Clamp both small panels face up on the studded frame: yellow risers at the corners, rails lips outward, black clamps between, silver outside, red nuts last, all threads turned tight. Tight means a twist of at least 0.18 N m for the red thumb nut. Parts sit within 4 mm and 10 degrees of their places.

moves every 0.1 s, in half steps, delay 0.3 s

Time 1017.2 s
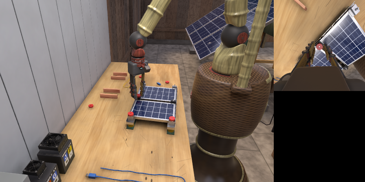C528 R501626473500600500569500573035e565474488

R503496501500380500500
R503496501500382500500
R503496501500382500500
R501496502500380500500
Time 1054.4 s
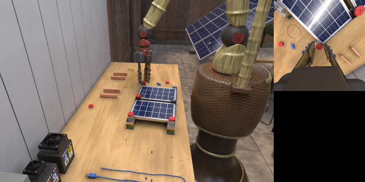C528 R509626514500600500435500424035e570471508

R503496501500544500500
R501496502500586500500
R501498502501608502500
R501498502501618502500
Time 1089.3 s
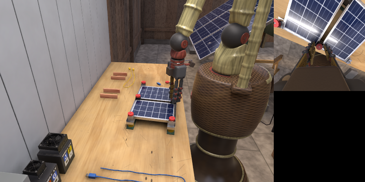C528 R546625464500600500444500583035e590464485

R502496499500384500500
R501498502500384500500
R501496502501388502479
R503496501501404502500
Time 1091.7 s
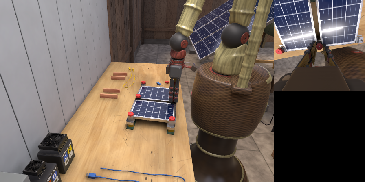C528 R547625464500600500541500591025e590464485

hold
R502498499499504503516
hold
hold
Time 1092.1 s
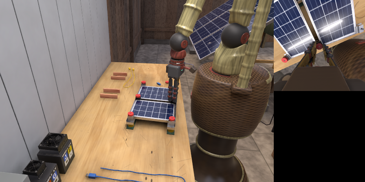C528 R547625464501600501553499585024e590464485

hold
hold
hold
hold
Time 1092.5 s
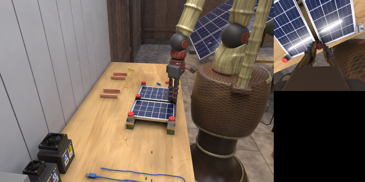C528 R547625464500600501553499585025e591464485

hold
hold
hold
R503482505500498500500
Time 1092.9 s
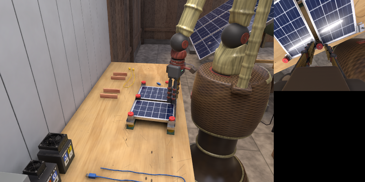C528 R547626464500600500554500584040e591464485

R504466514500492500503
R504462542500472500500
R505472571500452500500
R505484596500434500500
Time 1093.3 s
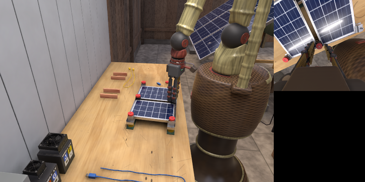C528 R547623465500600500553500585040e592463486

R505492608502422499500
R507498614502418499500
R507498614503418501500
R508498616503418501500
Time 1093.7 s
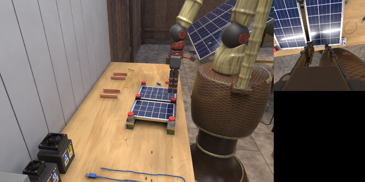C528 R548619484500600499509501600043e599459496

R509500618503418501500
R507506619504418500500
R506514617505418501500
R507528614505418501500
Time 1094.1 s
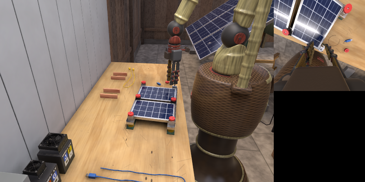C528 R549619508500600498451502587043e600459504

R507538612503420501500
R507538603503428501500
R508534588504440500500
R507524563504456500500
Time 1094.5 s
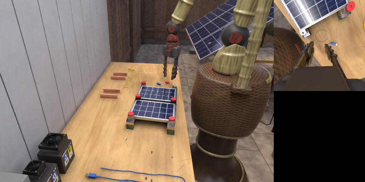C528 R550623529500600499414501551043e596461511

R504514542504470500500
R502506520503484501500
R503502505
hold
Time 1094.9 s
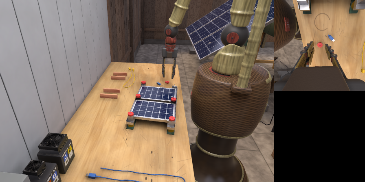C528 R550630546500600499401500512043e588466523

hold
R500516500
R500536500
R500546500
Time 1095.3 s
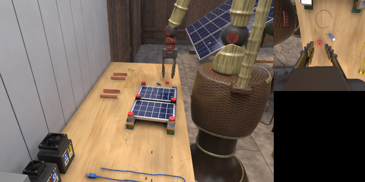C528 R550631547500600500400500509043e588467524

R500540500501500502471
R502526499
hold
R503500501
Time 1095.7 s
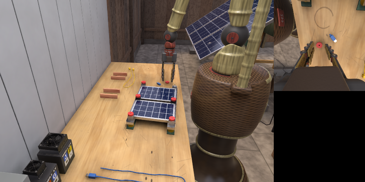C528 R550640547500600500400500509043e581473528

hold
hold
hold
R502496499
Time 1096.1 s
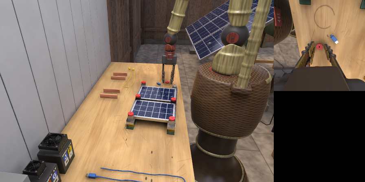C528 R550641547500600500400500509034e580473528

hold
hold
hold
R502482499
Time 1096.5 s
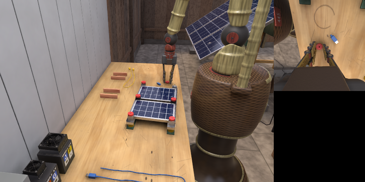C528 R550641547500600500400500509024e580474528

R501466495500496500500
R504448479500480500500
R508440458499462498500
R509444439500442500500
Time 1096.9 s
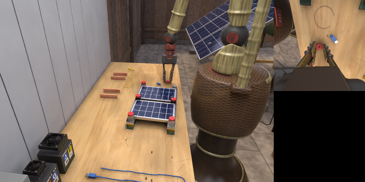C528 R550638546499600500400499508024e583471526

R509456428500430500500
R509462421499424498500
R508464419499422498500
R511468420497422499500
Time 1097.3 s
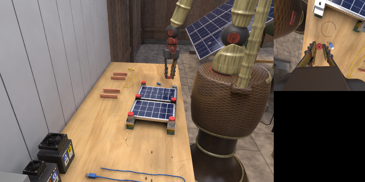C528 R552627535499600501405500470024e593463515

R512474421497424499500
R511486424496428498500
R509496432497434499500
R507502449496450500500
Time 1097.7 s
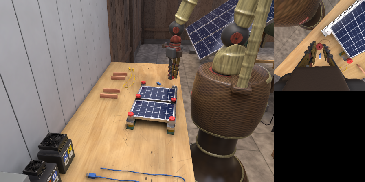C528 R553621520500600502430501428024e599460508

R506502466496466500500
R504500484497482499500
hold
hold
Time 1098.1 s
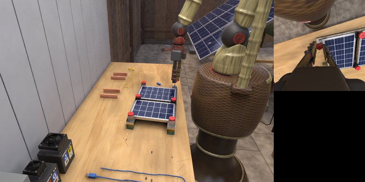C528 R554621506500600501469501405024e602458503

hold
R501506502
R501514502
R501518502
